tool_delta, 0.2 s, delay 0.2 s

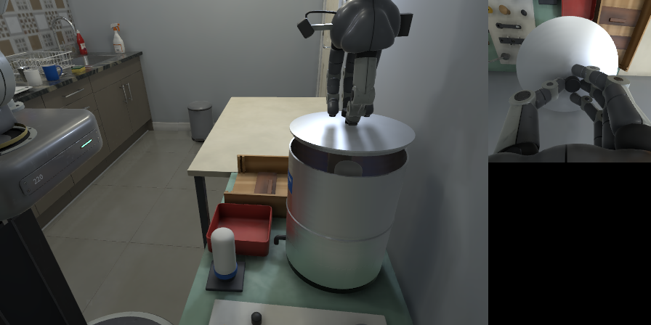R 185 183 513, 1 100 6, 13 -7 99, 25, tips 0 -20 174, 30 12 175, 0 28 179, -30 12 175. Base. Camera 547, -2 49 87, 100 4 0

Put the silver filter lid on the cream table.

R500500497500500500485t500509497i500501501m500482495r500500501 B500500500
